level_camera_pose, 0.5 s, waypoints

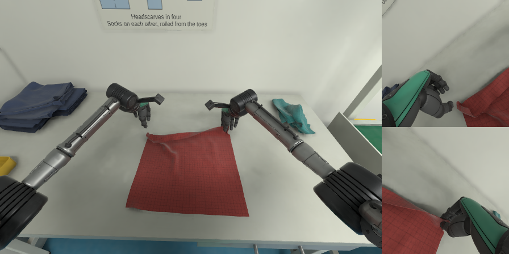R 145 511 526, 0 100 -9, -2 9 100, 0, tips 15 44 124, 22 53 126, 3 50 126, -13 47 122, -27 48 109. L -182 468 521, 0 100 1, 1 1 -100, 26, tips 15 -26 124, 21 -68 126, 4 -67 125, -13 -68 122, -28 -70 109. Base. Head 0 38. Camera 1324, 0 69 72, 100 0 0
R536628382500600491498509600000t500500500i500500500m500500500r500500500l500500500 L455617380500600501501501400026t500500500i500500500m500500500r500500500l500500500 B500500500 E500500

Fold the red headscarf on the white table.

Rt505530484i497479490m502488494 L455617380500600501500501400025t500499500i500501500m500501500l500501500
